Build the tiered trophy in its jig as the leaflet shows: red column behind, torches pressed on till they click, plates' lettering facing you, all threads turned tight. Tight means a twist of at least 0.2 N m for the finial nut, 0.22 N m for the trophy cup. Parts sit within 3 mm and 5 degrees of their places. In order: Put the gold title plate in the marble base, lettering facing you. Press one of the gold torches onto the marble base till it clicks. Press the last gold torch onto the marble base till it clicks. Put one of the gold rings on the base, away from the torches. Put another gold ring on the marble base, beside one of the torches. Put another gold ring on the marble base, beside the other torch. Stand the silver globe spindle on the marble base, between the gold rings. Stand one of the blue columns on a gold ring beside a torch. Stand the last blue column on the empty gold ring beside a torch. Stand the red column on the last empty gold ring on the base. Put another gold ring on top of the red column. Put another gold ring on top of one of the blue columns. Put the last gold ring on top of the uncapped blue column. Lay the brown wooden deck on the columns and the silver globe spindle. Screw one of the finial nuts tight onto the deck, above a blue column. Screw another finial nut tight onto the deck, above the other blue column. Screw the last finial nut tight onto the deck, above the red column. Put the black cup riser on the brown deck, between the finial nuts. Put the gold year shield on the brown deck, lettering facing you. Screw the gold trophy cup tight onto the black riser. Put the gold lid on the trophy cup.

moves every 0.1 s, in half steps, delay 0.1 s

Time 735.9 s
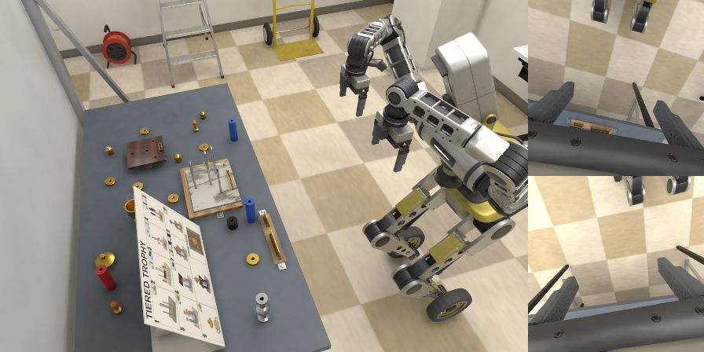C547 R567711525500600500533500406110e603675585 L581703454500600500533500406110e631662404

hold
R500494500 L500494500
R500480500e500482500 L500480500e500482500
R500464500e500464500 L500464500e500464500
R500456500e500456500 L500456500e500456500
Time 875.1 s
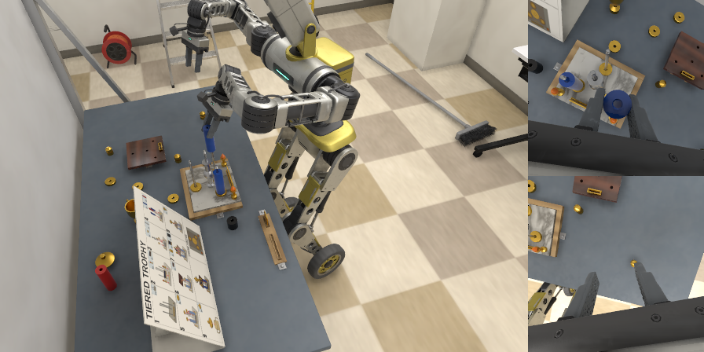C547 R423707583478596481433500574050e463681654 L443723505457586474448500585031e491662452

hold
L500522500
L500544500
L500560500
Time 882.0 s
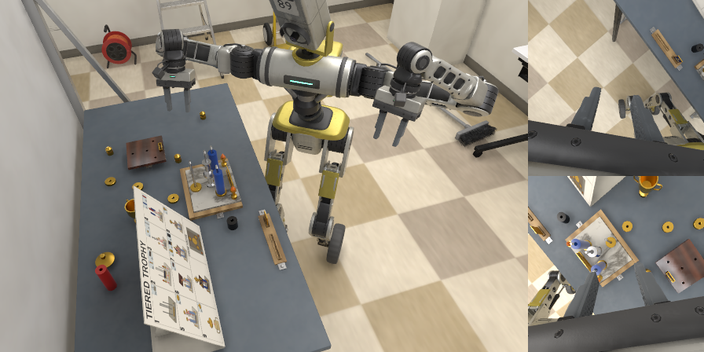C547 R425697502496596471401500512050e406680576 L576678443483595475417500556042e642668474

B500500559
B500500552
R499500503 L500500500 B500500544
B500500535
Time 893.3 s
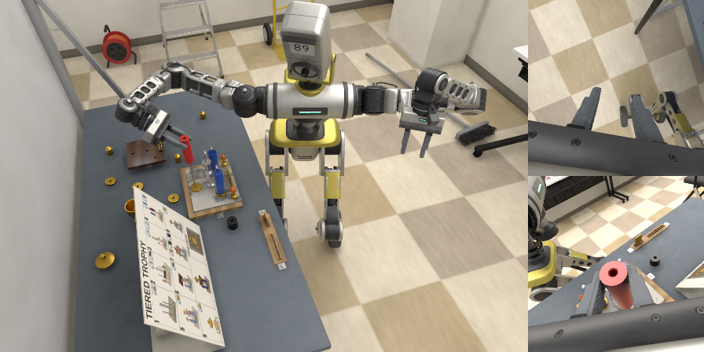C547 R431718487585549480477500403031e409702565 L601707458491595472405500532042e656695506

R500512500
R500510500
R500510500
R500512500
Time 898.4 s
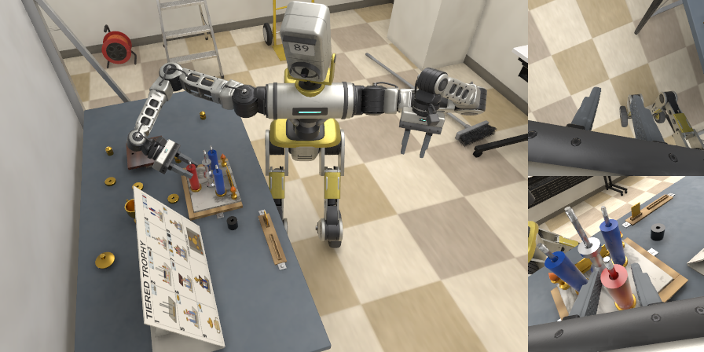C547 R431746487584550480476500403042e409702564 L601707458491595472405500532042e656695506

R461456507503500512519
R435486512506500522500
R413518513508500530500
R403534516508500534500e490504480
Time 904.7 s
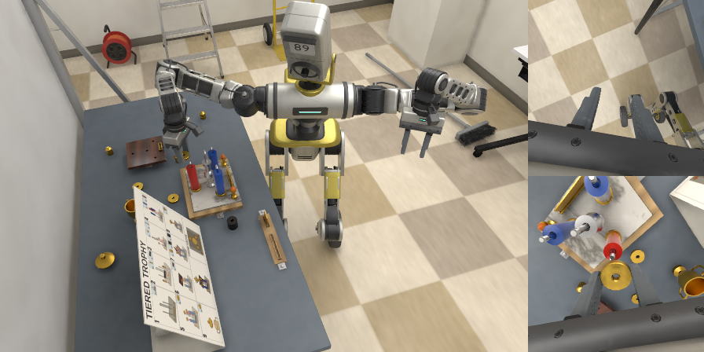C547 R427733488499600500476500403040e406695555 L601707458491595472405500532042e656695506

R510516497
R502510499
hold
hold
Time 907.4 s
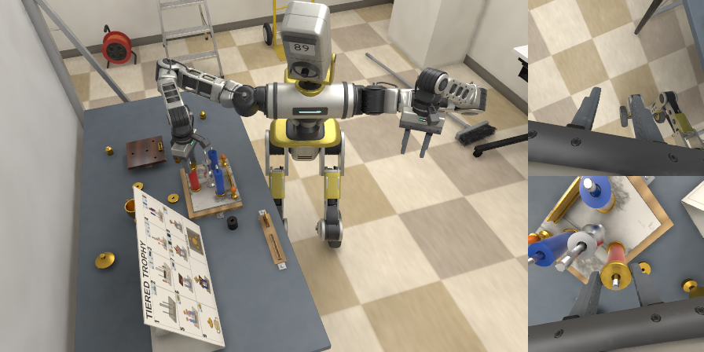C547 R428745487500600500476500403050e407693557 L601707458491595472405500532042e656695506

hold
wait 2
R500480500
R502458495499498498500
R514450478494490496500
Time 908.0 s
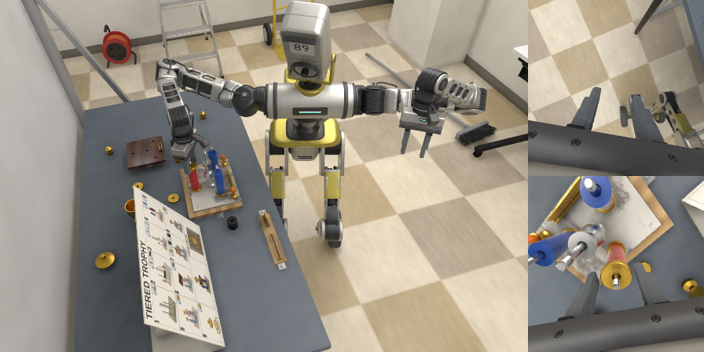C547 R428743488500600500476500403050e407693556 L601707458491595472405500532042e656695506

R527454458490482494500
R537464447495482494500
R545474441502484495500
R538484450505490496500
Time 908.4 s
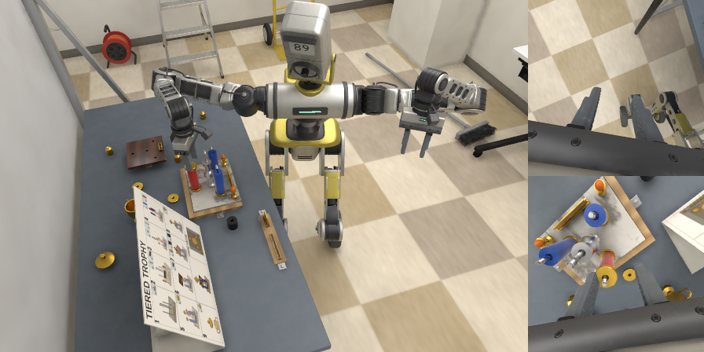C547 R433733480504600495486496401050e403699546 L601707459491595472405500532042e656695506

R522490472504494498500
R515492484e502524454
R513494485500496500500e502502472 Le499498503
R510496484501496502500e502488481 Le499500503
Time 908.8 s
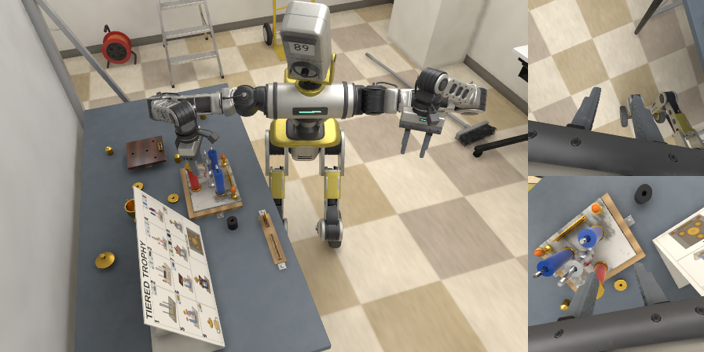C547 R440730472506600498492499400050e402710525 L601707458491595472405500532042e656695507

R510492484501496502500e503490479
R513490485e506490475
R511494486501496502500e504490480 Le502498504
R511494486e504490480 Le499508494
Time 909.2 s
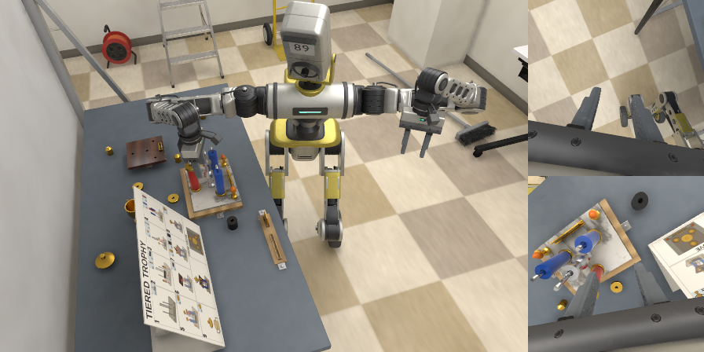C547 R442729469505600499495500400050e403708520 L601707458491595472405500532042e656695507

R514492482501496502500e507486477
R520486473502492504500e510480462
R523484469501492506500e514474455
R518488478501494506500e511478468
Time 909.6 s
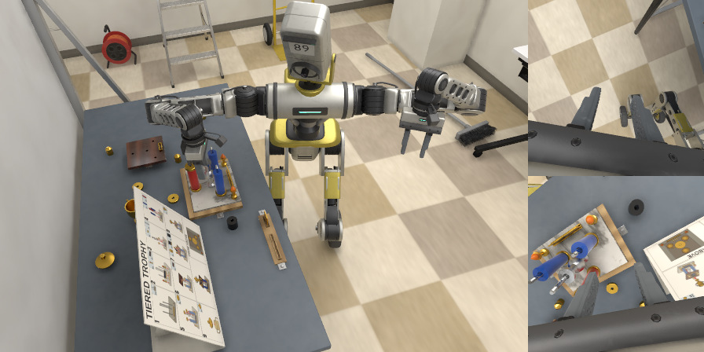C547 R446726464503600500500500400050e405704513 L601707458491595472405500532042e656696506

R510492489500496504500e506488484
R504496494e502494495
hold
R500500500
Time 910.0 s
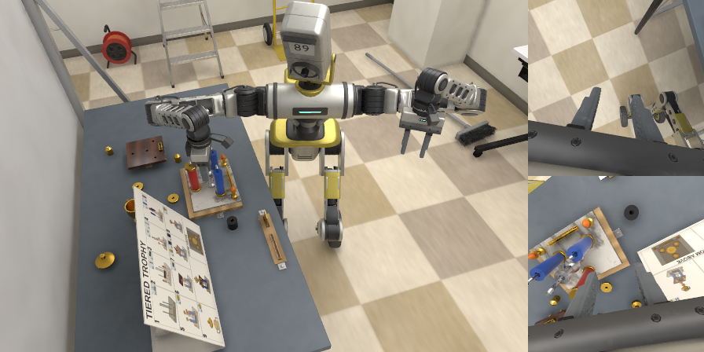C547 R448725461500600501502501400050e406702510 L601707458491595472405500532042e656696506

hold
B500500498
B500500491
B500500480
B500500468
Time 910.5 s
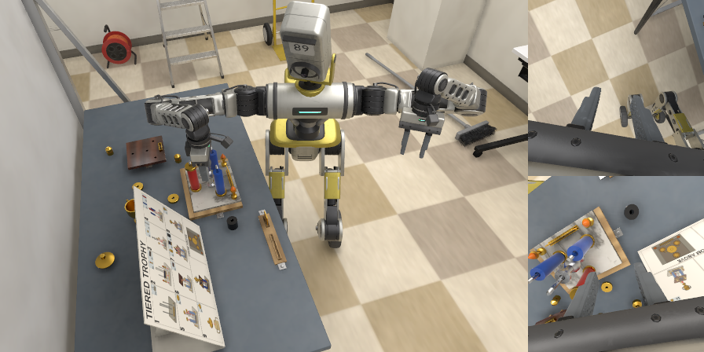C547 R447725462500600501501501400050e406702512 L600707458490595472406500533042e656696505

R498500501 B500500457
L497500499 B500500447
B500500438
R499500503 B500500432
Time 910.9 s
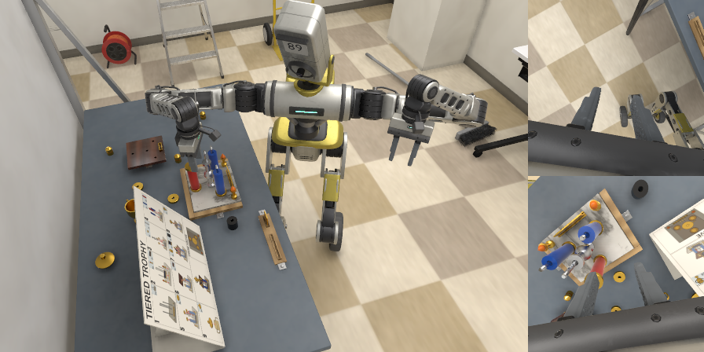C547 R437725474500600501489501401050e402702528 L589707450487595473411500545042e650696489

B500500427
B500500424
B500500424
R500500500500502500500 B500500425
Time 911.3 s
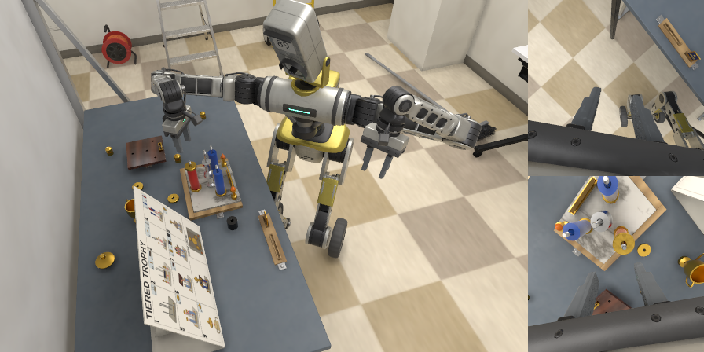C547 R422725500500600500464500407050e403702565 L563707439481596478424500566042e630695459

B500500428
B500500432
B500500439
R499500498 B500500447
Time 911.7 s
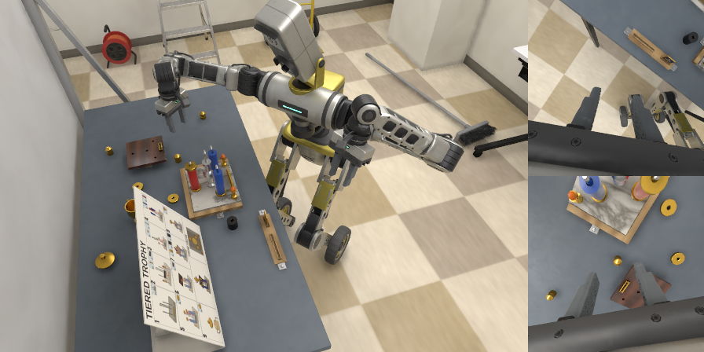C547 R416725522500600500446500416050e408702586 L542707435477596482438500579042e614695444

B500500457
B500500468
R502500499 L502500499 B500500480
R501500497500498500500 B500500491
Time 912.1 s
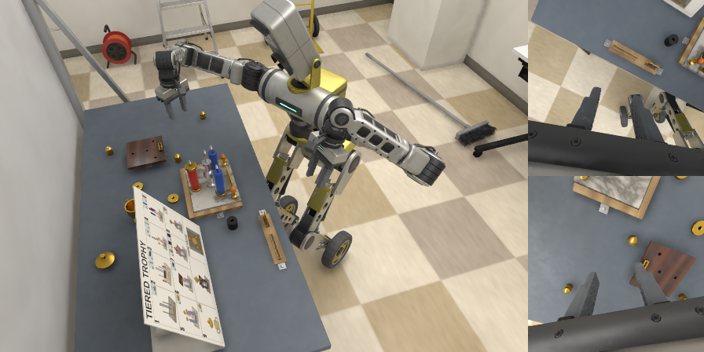C547 R413725538500600500435500424050e415702602 L527707434475596485450500586042e600695434

L502500499
hold
hold
hold
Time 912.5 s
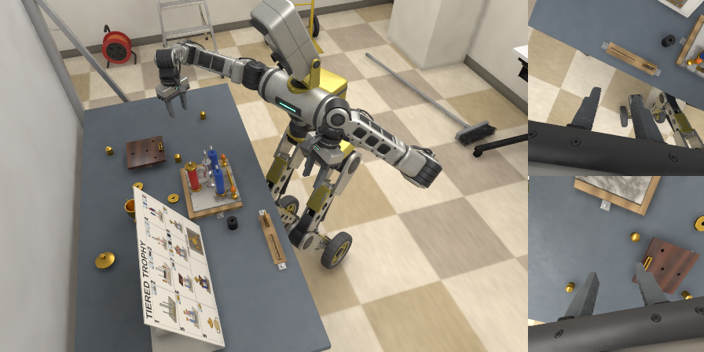C547 R413725539500600500435500424050e415702604 L526707434474595485451500587042e598696433

R499514479500496500511
R496530455500490500500
R492544433500484500500
R492554419500482500500
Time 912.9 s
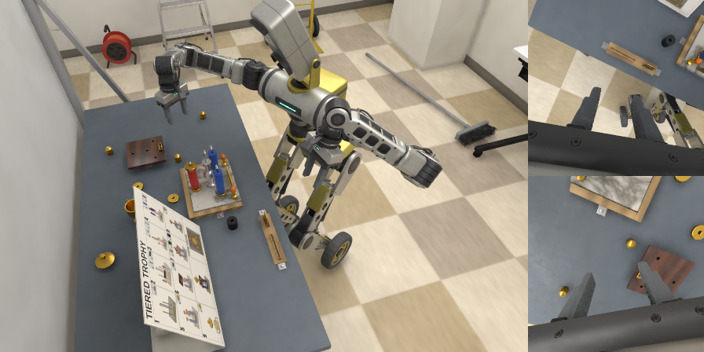C547 R413729533500600500439501421061e414702600 L526707434474595485451500587042e598696433

R492560410500480500500
R492562409498480501500
R492560409498480501500
R492560409498480501500
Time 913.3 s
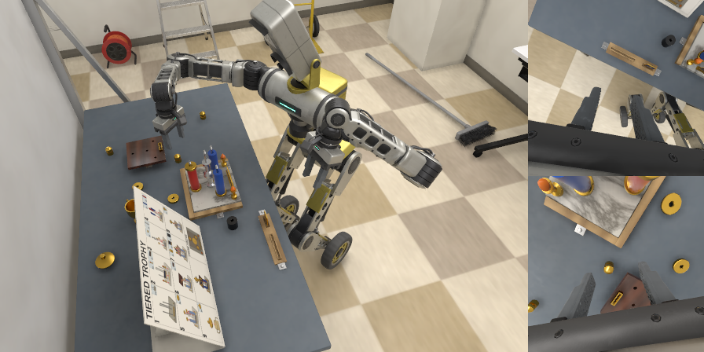C547 R411744511501600501453501412061e409705581 L526707434474595485451500587042e598696433

R492562409498480501500
R492562409498478501500e503512419
R489560408498478501500e508516414
R491558411499480503500e514522418
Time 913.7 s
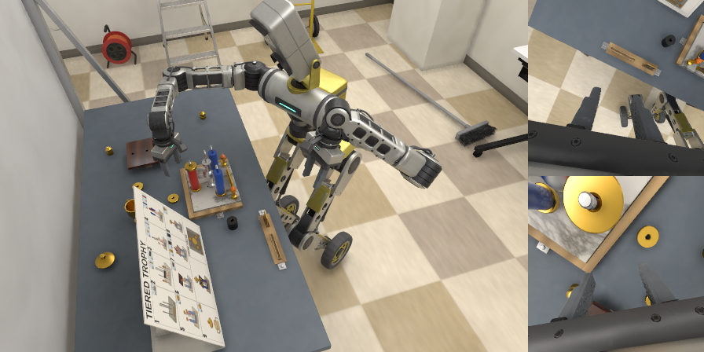C547 R409756493501600500466501406061e409708567 L526707434474595485451500587042e598696433

R492556428498484501500
R494552450498490501500
R496538473498494501500
R499524489
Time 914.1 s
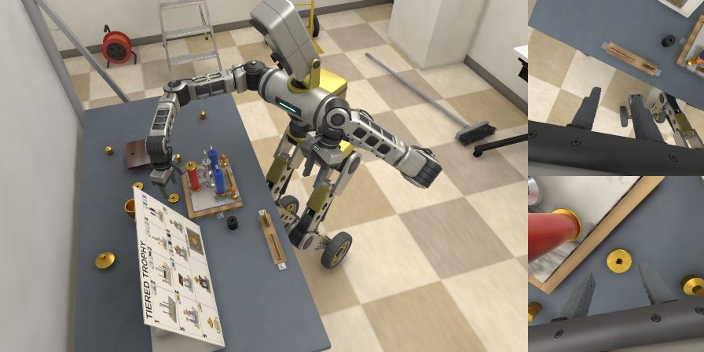C547 R408768480500600500476501403061e412713552 L526707434474595485451500587042e598696433

R499512498
R500504500
hold
hold
hold
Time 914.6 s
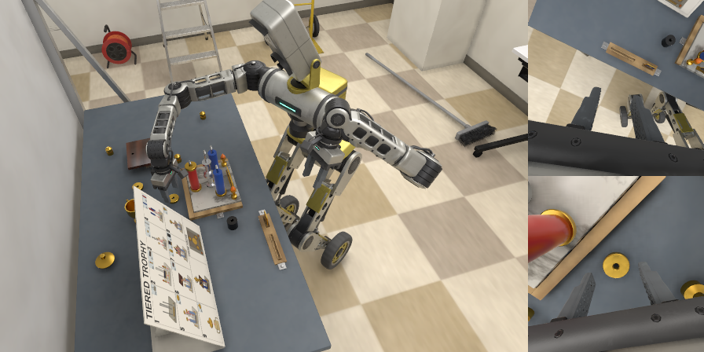C547 R407770479500600500476500403061e412714551 L526707434474595485451500587042e598696433

R500512500
R500524500
R500530500
R499526498
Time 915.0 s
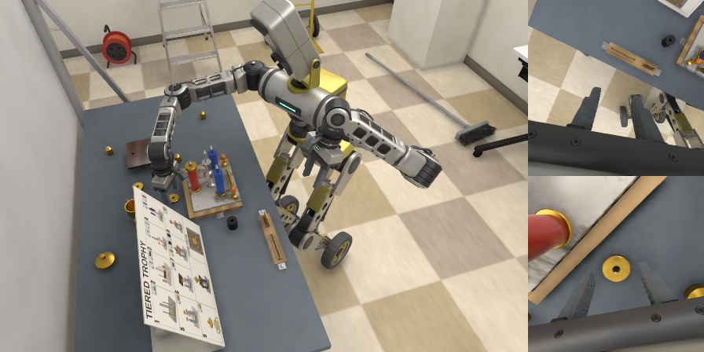C547 R407773479500600500476500403061e413716551 L526707434474595485451500587042e598696433

R500520500
R500514500
hold
hold
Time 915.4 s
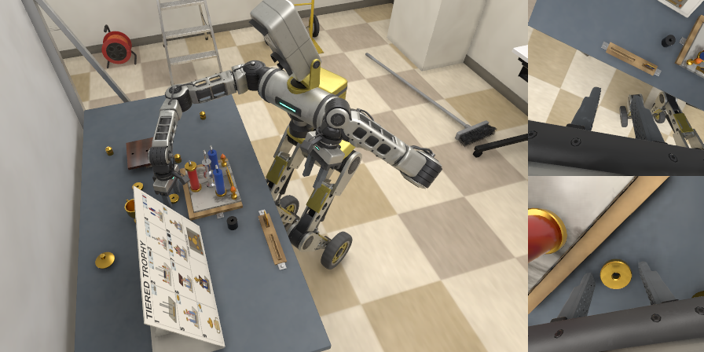C547 R407777479500600500476500403061e413718551 L526707434474595485451500587042e598696433

R500500500500500500460
R500500500500500500460
R500500500500500500460
R500500500500500500490
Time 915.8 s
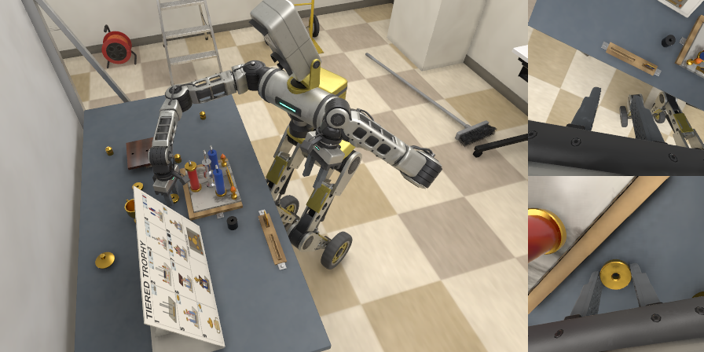C547 R407777479500600500476500403039e413718551 L526707434474595485451500587042e598696433

R500500500500500500490
R500500500500500500490
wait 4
R500478500
R500454500
R507428501
R514414502
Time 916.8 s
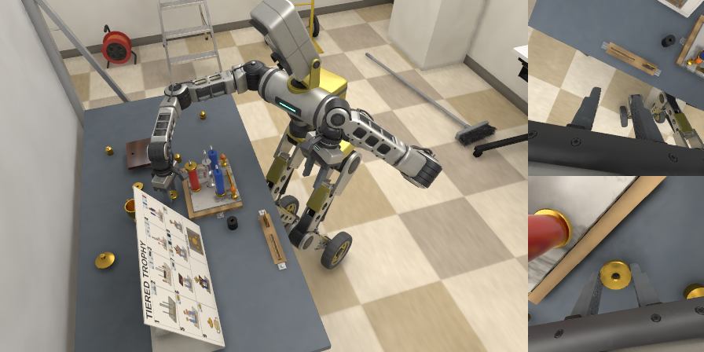C547 R408770479500600500476500403039e413716551 L526707434474595485451500587042e598696433

R521406501
R527404500
R529404501
R531404500
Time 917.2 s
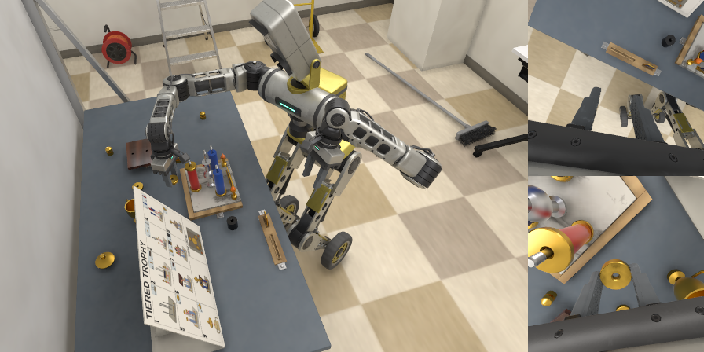C547 R413747479500600500476500403039e413705550 L526707434474595485451500587042e598696433

R534406501e510444493
R541410502e515424495
R555420503e519426498
R569434505e521436497
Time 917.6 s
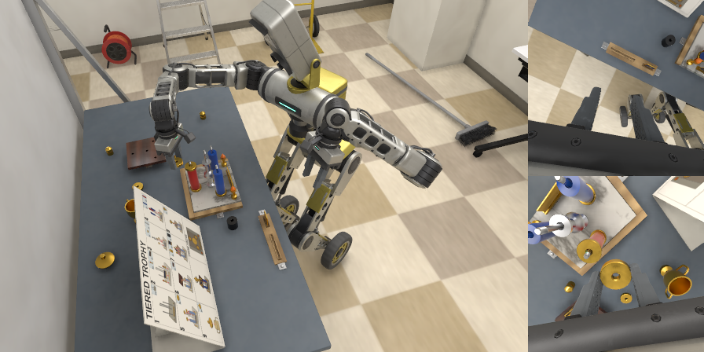C547 R423727480500600500476500403039e416690549 L526707434474595485451500587042e598696433

R582466505e516456497
R594496506e512476492
R594522506e507494488
R585538506e506504484
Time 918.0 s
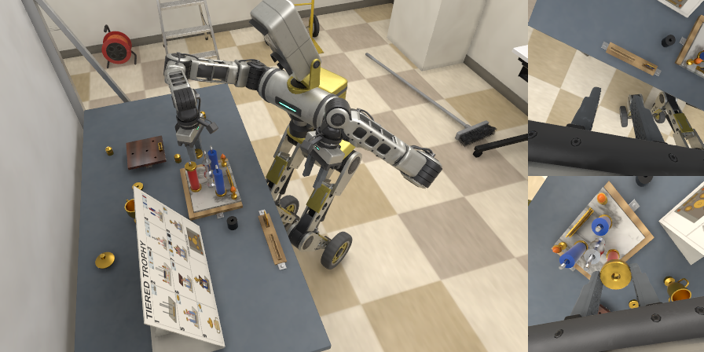C547 R442725481500600500476500403039e419684548 L526707434474595485451500587042e598696433

R562544504
R537544502
R516536501
R504522500
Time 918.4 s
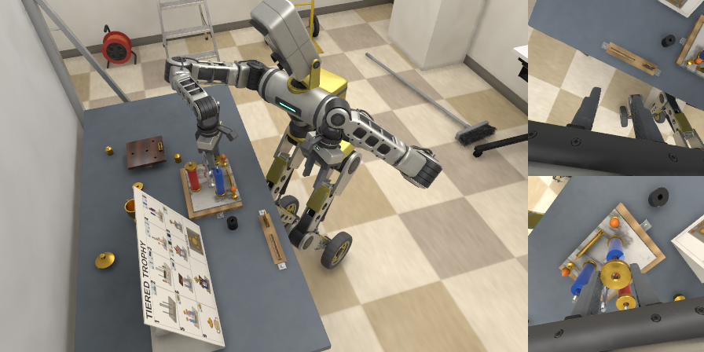C547 R452733482500600500476500403039e419686545 L526707434474595485451500587042e598696433

R500510500
hold
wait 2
R500502500
R499506498
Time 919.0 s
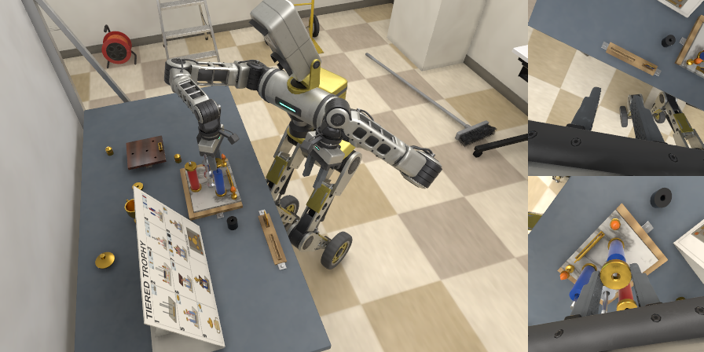C547 R452735482500600500476500403039e418687545 L526707434474595485451500587042e598696433

R499510498
R500512500
R500512500
R500514500
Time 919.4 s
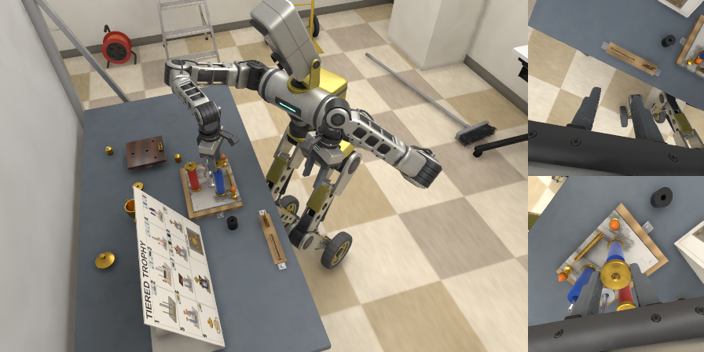C547 R452737481500600500476500403039e418688545 L526707434474595485451500587042e598696433

R500512500
R500510500
R500512500
R500512500
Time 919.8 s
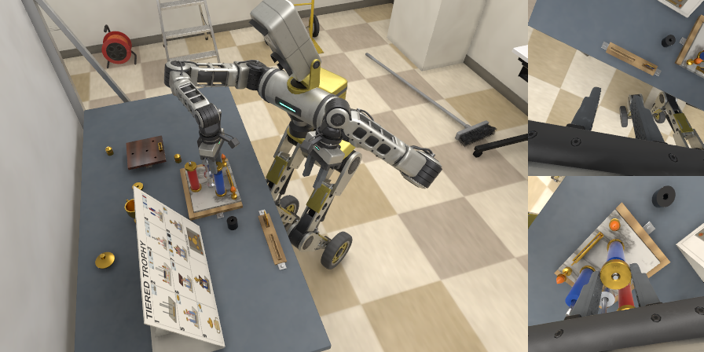C547 R452740481500600500476500403039e418690545 L526707434474595485451500587042e598696433

R500512500
R500510500
R500510500
R500512500
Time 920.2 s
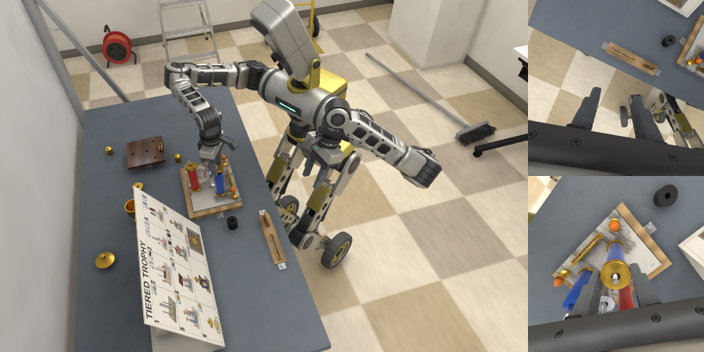C547 R452742481500600500476500403039e417691545 L526707434474595485451500587042e598696433

R500512500
R500508500
R500504500
hold
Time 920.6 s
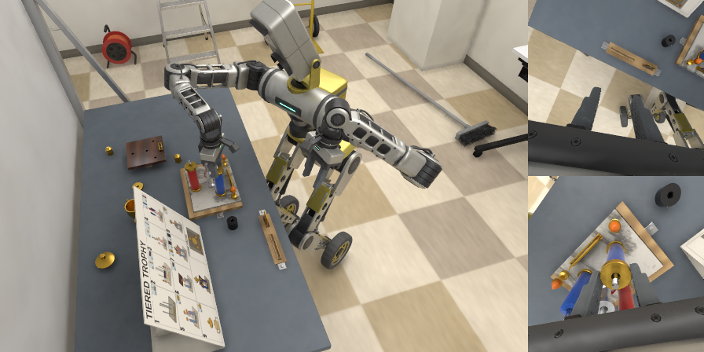C547 R452744481500600500476500403039e417692545 L526707434474595485451500587042e598696433

hold
R500500500500500500511
hold
hold
hold
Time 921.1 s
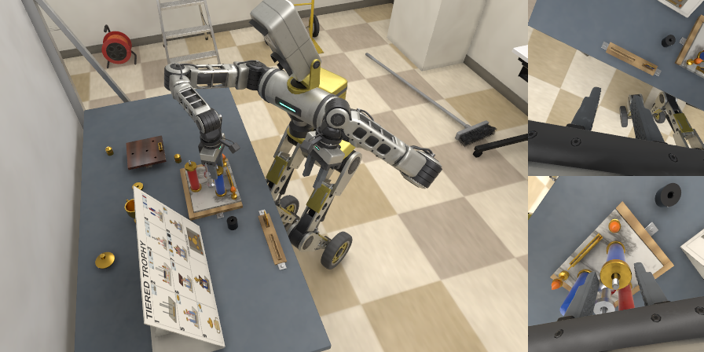C547 R452745481500600500476500403050e417692545 L526707434474595485451500587042e598696433

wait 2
R500478500
R500452500
R497430499500498500500
R492420502500496500511
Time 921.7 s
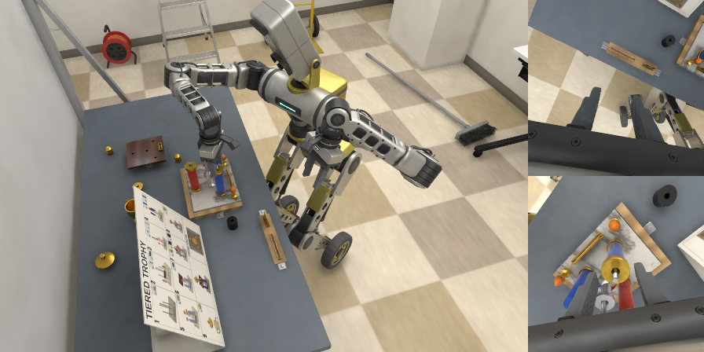C547 R452740481500600500476500403050e418690545 L526707434474595485451500587042e598696433

R473422504500492500500
R450432506500486500500
R424454512500480500500e493488528
R407476514501474502500e487500533
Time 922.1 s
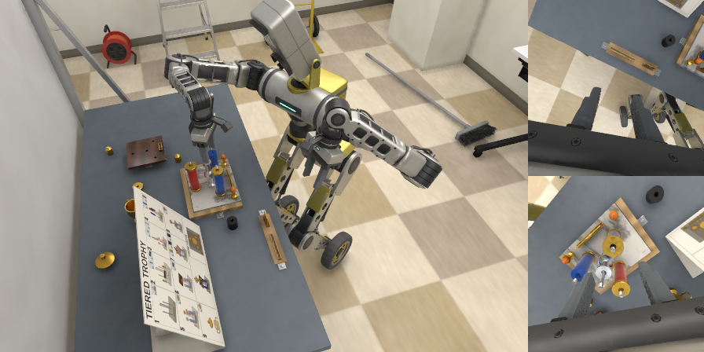C547 R443722483500600500485500401061e418683550 L526707434474595485451500587042e598696433

R399492515501472502500e488500535
R397500516500470500500e491498531
R397506516500470500500e491506522
R398512514501472502500e491514513
